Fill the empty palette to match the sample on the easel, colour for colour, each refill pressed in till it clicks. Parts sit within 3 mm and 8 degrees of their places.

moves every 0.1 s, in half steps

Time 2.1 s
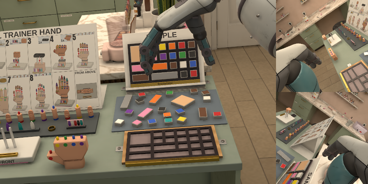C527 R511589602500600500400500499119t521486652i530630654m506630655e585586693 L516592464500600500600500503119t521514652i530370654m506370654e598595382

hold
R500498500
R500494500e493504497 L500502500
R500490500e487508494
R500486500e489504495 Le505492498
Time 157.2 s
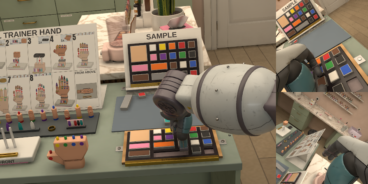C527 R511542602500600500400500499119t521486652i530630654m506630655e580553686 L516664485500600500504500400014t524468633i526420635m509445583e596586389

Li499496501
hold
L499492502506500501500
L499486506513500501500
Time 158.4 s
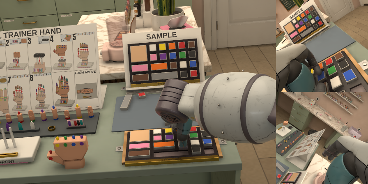C527 R512542602500600500400500499119t521486652i530630654m506630655e580553686 L516664490499599512505513401012t524464630i526418636m509446592e597589389

L500500504t500502504
L500482504i500500499
L495474511503492499500t500503504
L490476518500482500500t500501501
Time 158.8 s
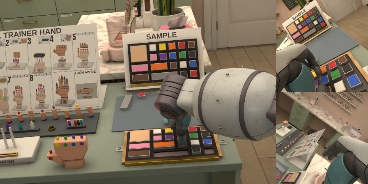C527 R511543602501600500400501499119t521486652i530630654m506630655e580553686 L515661492499599513509513401014t524467635i526418635m509446592e598588389

L485486530497474501500t500500499
L475492543497466501500i500500501m500500501
L466496557498464499500e465484520
L460498566496464498500t500499500
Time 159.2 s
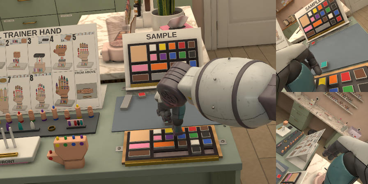C527 R511542602500600500400500499119t521486652i530630654m506630655e580553686 L509659502498599510533511406014t524466633i526418636m509446593e593586391

L459500569496464500500
L461500568497462501500
L460498567497462501500
L460498567497464501500
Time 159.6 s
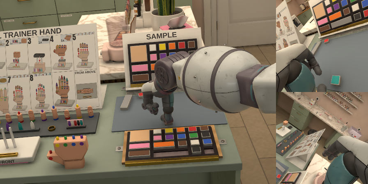C527 R511542602500600500400500499119t521486652i530630654m506630655e580553686 L500659516496600507558508419013t524466634i526418636m509446593e582584399

L457500569497464501500
L457500569496462500500e447516557
L457500569496462498500e446518564
L459498569496462498500e448522569
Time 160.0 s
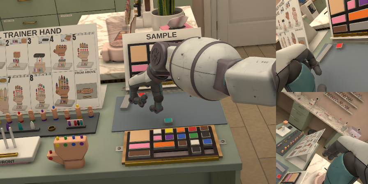C527 R511542602500600500400500499119t521486652i530630654m506630655e580553686 L491659531497600504578505437013t524466634i526418636m509446593e570588412

L460500567497462501500e448524573
L459500569497464501500
L457502569496464498500
L458502567496462498500
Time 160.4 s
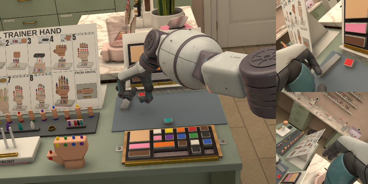C527 R511542602500600500400500499119t521486652i530630654m506630655e580553686 L482659546499600502592502461013t524466634i526418636m509446593e559593429

L462502562496462500500
L466504553497464501500e465510581
L478506536498470499500
L487508520498478499500
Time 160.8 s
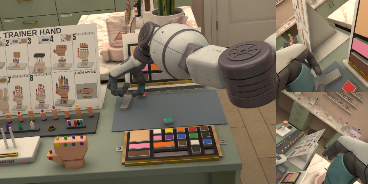C527 R511542602500600500400500499119t521486652i530630654m506630655e580553686 L476660556500600501599500484013t524466634i526418636m509446593e552595445

L494506508497488501500
hold
hold
hold
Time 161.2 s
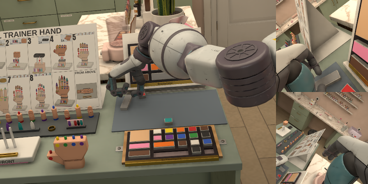C527 R511542602500600500400500499119t521486652i530630654m506630655e580553686 L475661556499600500599501488013t524466634i526418636m509446593e551596448

L493514501
L487526501
L491526500
L497514501
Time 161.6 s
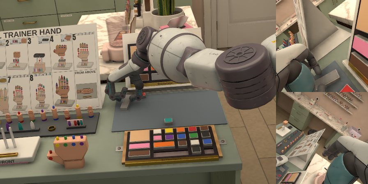C527 R511543602500600500400500499119t521486652i530630654m506630655e580553686 L473665556500600500599500487013t524466634i526418636m509446593e551598449

L500506500
hold
hold
Lt500499500i500502500
Lt500496500i500505500
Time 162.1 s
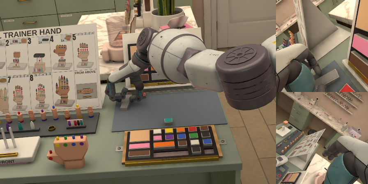C527 R511542602500600500400500499119t521486652i530630654m506630655e580553686 L474665556499600500599501488013t524466634i526418636m509446593e551599449

Li500505500
Lt500496500i501506500
Lt500502500i501506500
Lt500502499i500501499
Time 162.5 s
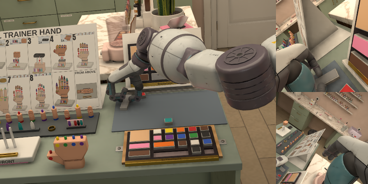C527 R511542602500600500400500499119t521486652i530630654m506630655e580553686 L473665556499600500599501488008t524463634i526424636m509446593e551599449

Lt500499498i500502498m500500498
Lt501496498m500501496
Lt501496499i501504499
L500492500t501496499i501505498m500500496
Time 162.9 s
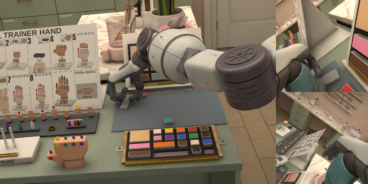C527 R511542602500600500400500499119t521486652i530630654m506630655e580553686 L474665556499600500599501487008t524464633i526424635m509447590e551599449

L501484498m500500496
L503470493500508500500t500495498m500500496e501478483
L508464482500518500500m500500496e504470465
L515468461500526500500m500500496
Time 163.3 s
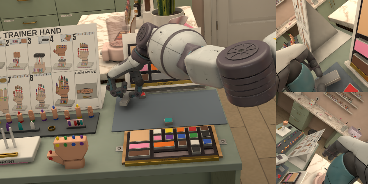C527 R511542602500600500400500499119t521486652i530630654m506630655e580553686 L474659555499600500598501481008t524464633i527425635m509447585e552595445

L525484443501534498500
L527488429501536498500m500500496
L532494422501536498500e545478411
L533498419503538499500e549476412
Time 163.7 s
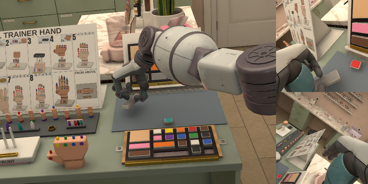C527 R511542602500600500400500499119t521486652i530630654m506630655e580553686 L480657540499600499590501457008t524464633i527425635m509446580e559591428

L533498419501538498500m500498499e552476416
L534500417502536496500e551480424
L533498419502536496500e551480428
L532500416501536498500e552482435
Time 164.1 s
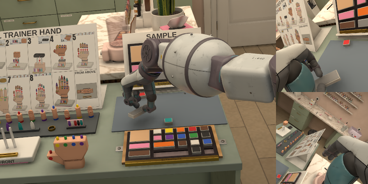C527 R511543602500600500400500499119t521486652i530630654m506630655e580553686 L488657523499600500575500433009t524464633i527425635m509445579e570586411

L532500418501538498500e552482442
L533500419501538498500
L533502419502536496500
L533500419502536496500
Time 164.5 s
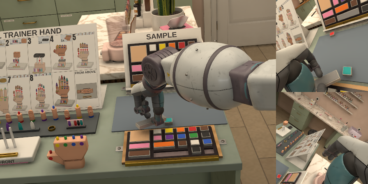C527 R511543602500600500400500499119t521486652i530630654m506630655e580553686 L495657505499600500554500416009t524464633i527425635m509444579e582584399

L533502419501538498500
L533504419501538498500e543500466
L531506420499536497500e536498472
L528508427499536497500e528502480
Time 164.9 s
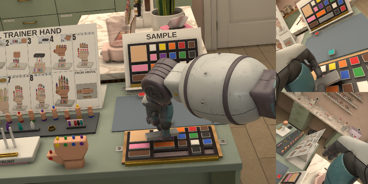C527 R511542602500600500400500499119t521486652i530630654m506630655e580553686 L502658488499600500528500404009t524464633i527425635m509444579e592584391

L525512437499536497500e521506487
L517522455499530497500
L512530473499524497500
L505522489
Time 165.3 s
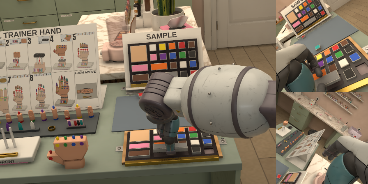C527 R511542602500600500400500499119t521486652i530630654m506630655e580553686 L507662477500600500506500400009t524464633i527425635m509444579e595586390

hold
hold
hold
hold
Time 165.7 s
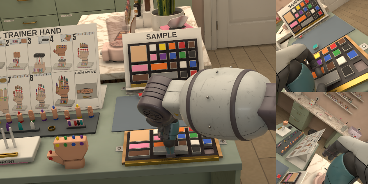C527 R511542602500600500400500499119t521486652i530630654m506630655e580553686 L507663477500600500505500400009t524464633i527425635m509444579e594587390

L500502500500500496500
L498504499499498493500
L498506499
L500506500t501496499i501504499m500500499
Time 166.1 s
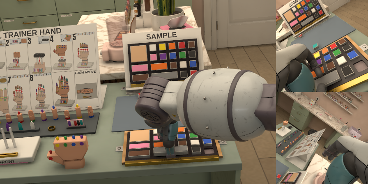C527 R511543602500600500400500499119t521486652i530630654m506630655e580553686 L507664477503600499505499400009t524464633i527425635m509444579e593587391

Lt500499500i500501500m500500499
L500502500t500501500i500499500m500500501
Lm500500501
Lt500501500i500498500
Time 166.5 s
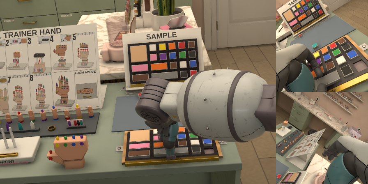C527 R511542602500600500400500499119t521486652i530630654m506630655e580553686 L507664477503600499505499400009t524464633i527425635m509444579e593587391

Lt500502500
Lt500504500i499495500
L500500500t500503500i499494501
Lt500501500
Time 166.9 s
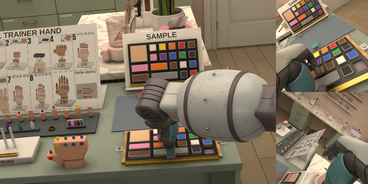C527 R511542602500600500400500499119t521486652i530630654m506630655e580553686 L507664477503600499505499400015t524468633i526420635m509444580e593587391

Lt500499500i499496501
L500500500502500501500
L499492502506498501500
L499486506511498500500
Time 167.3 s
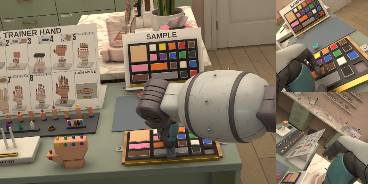C527 R511543602500600500400500499119t521486652i530630654m506630655e580553686 L507663477503600502506502400015t524467633i526417636m509444580e594587391

L501488518518500504500i500499500m500501504
L502500525521500507500t500499500i500500499m500501508
L503520519513500506500m500502509e509516500
L499534506505500502500i500501500m500500507e501512503
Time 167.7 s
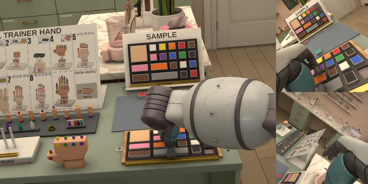C527 R511542602500600500400500499119t521486652i530630654m506630655e580553686 L507663482499599513506513401013t524466632i526417635m509446588e596590390

L499528502m500500505
hold
hold
Lt501501504
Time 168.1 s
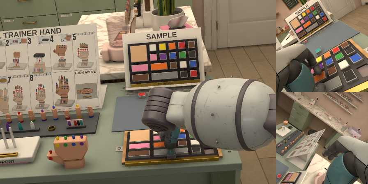C527 R511542602500600500400500499119t521486652i530630654m506630655e580553686 L507664481499599513506513401012t524465630i526418635m509446592e596590390

L500518504
L500500504t500502505
L500484504503502499500
L498478510503508499500
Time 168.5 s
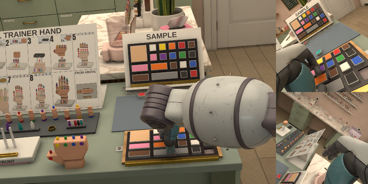C527 R511543602501600500400501499119t521486652i530630654m506630655e580553686 L507662482500599513505513401014t524467635i526418635m509446592e596590390

L496478520500516500500t501500500
L492488538498526499500t500499499m500500501
L486494553497534501500t500499498e435504548
L481498568496536500500e425504561
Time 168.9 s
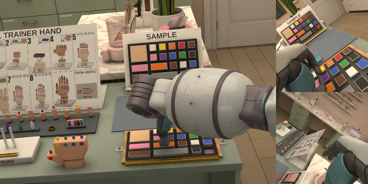C527 R511542602500600500400500499119t521486652i530630654m506630655e580553686 L505659491501599512484512402013t524466634i526418635m509446592e587591396

L480496576496536500500e424506569
L483498580496536500500e423506576
L483500580496536500500e426504579
L483500580497536501500e428504584
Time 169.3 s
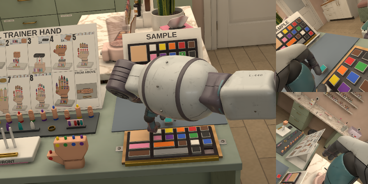C527 R511542602500600500400500499119t521486652i530630654m506630655e580553686 L501659508505600509458510410013t524466633i526418635m509446592e571592412

L481498579497536503500e434502587
L481498579495534502500e438500591
L483502580495534502500e441498596
L481502579497536503500e443496600
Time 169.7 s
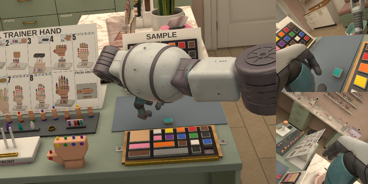C527 R511542602500600500400500499119t521486652i530630654m506630655e580553686 L497659525505600505435507424013t524466633i526418635m509446592e557592432

L481500579497536503500e449494602
L483498580497534503500e454494606
L483500580497534503500e461492610
L483502580497536503500e466490614
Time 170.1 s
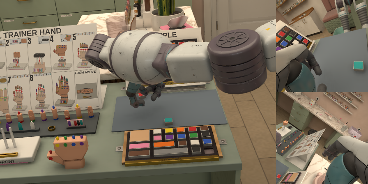C527 R511542602500600500400500499119t521486652i530630654m506630655e580553686 L493659542505600502417505444013t524466633i526418635m509446592e547591455

L483500580498536505500e469488615
L481500579498536505500e476488620
L482500577498536505500e482486625
L484504572498536505500e490488622
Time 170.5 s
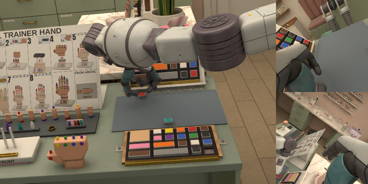C527 R511542602501600500400501499119t521486652i530630654m506630655e580553686 L489660559503600501405503469013t524466633i526418635m509446592e542589481

L486502562498534505500e495488611
L490506544498528504500e500492585
L493508525498520504500e502494555
L496506509498510504500
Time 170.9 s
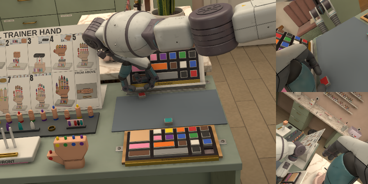C527 R511542602500600500400500499119t521486652i530630654m506630655e580553686 L487661568501600500401501487013t524466633i526418635m509446592e542588501

hold
hold
hold
L506514501500502500500
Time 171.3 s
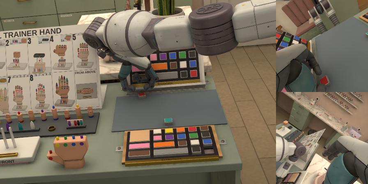C527 R511542602500600500400500499119t521486652i530630654m506630655e580553686 L487661567500600500401500488013t524466633i526418635m509446592e542587501

L513524501
L511524500
L503514499
L501506498
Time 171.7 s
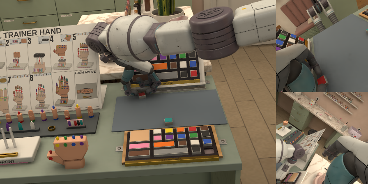C527 R511542602500600500400500499119t521486652i530630654m506630655e580553686 L488665567500600500401500488013t524466633i526418635m509446592e543590500

hold
L500500500
Lt500499500i500502500
Lt500496500i501505500
Li501505500
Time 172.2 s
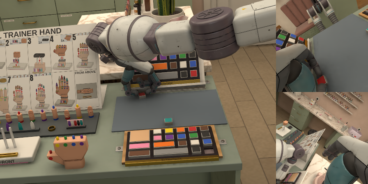C527 R511542602500600500400500499119t521486652i530630654m506630655e580553686 L488665567500600500401500488010t524464633i526421636m509446592e543590500

Lt500496500i501505500
Li501505500
Lt500502499i500501499
Lt500500498i500503498m500500498
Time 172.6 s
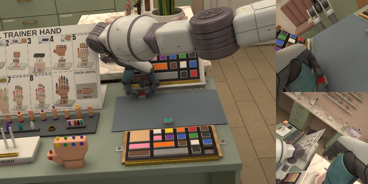C527 R511542602500600500400500499119t521486652i530630654m506630655e580553686 L489665567500600500401500488008t524463633i527424635m509446592e543590500

Li500502498m500500496
Lt500497499
L500492500i500503499m500500496
L501482498m500500496
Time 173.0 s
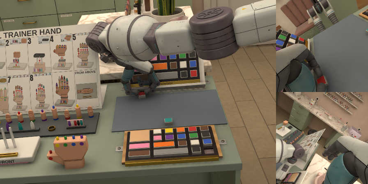C527 R511542602500600500400500499119t521486652i530630654m506630655e580553686 L488664567500600500401500488008t524463633i526424635m509446588e543590500

L504470491500492500500m500500496
L511464479500482500500m500500497
L521472457500472500500e496492398
L531484435500466500500e504500371
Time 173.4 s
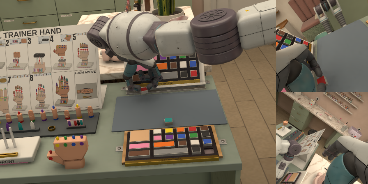C527 R511543602500600500400500499119t521486652i530630654m506630655e580553686 L492658561499600498404499473008t524463633i526424635m509446584e542587487

L540492417501462498500e516508352
L544494408503460497500e526508345
L546498404503460497500
L547498407503462497500
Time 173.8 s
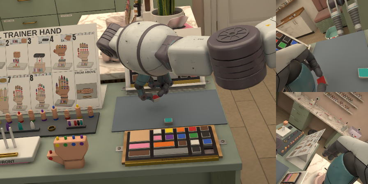C527 R511543602500600500400500499119t521486652i530630654m506630655e580553686 L501657542499600499415499447008t524463633i526424635m509446584e547589454

L547500407502462496500
L545502406501462498500e564502369
L546502404501462498500e568496375
L546498404503462499500e576494380
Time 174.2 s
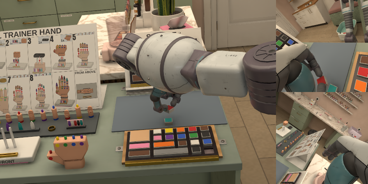C527 R511543602500600500400500499119t521486652i530630654m506630655e580553686 L511657521499600499434498425008t524463633i526424635m509446584e560589426

L545502406503462497500e582496387
L545500406501462498500e588492394
L548504405501462498500e593492401
L545500406503462499500e597486407
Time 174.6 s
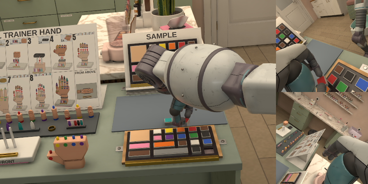C527 R511542602500600500400500499119t521486652i530630654m506630655e580553686 L521657501499600499458499409008t524463633i526424635m509446584e579587403

L545504406501462498500e601486413
L546508409501462498500e603484423
L540508419500462500500
L533512429500464500500
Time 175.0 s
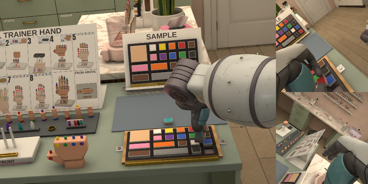C527 R511542602500600500400500499119t521486652i530630654m506630655e580553686 L530658482500600499486499401008t524463633i526424635m509446584e601583386

L526524450501470498500
L514528469500478500500
L506520487500488500500
hold
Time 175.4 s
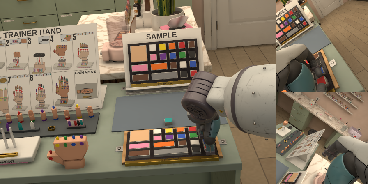C527 R511542602500600500400500499119t521486652i530630654m506630655e580553686 L533663476500600500500500400008t524463633i526424635m509446584e611583380

hold
hold
L501500498500504500500
L503502499500506500500
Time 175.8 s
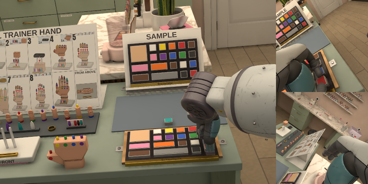C527 R511542602500600500400500499119t521486652i530630654m506630655e580553686 L533663476500600500498500400008t524463633i526424635m509446584e611583380

L501506498
L500508500i500502499m500499499
L500506500t500499500i500501500m500500499
Lt500501500i500499500m500501500
